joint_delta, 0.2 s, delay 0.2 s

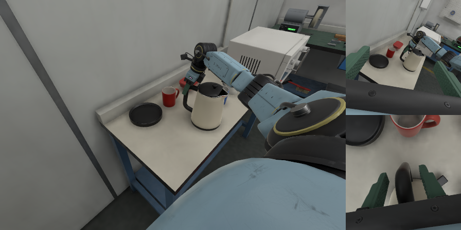R joints 36 58 -14 59 -116 82 -34, 486 -611 160, 31 8 -95, 25 -97 0, 53. L joints 41 32 -17 136 -101 61 11, 375 49 490, 34 -93 -11, -92 -36 17, 110. Torso joints 387. Camera 78 -61 606, 50 -54 -67, -74 -68 0

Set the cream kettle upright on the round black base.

R500498498498499497500460
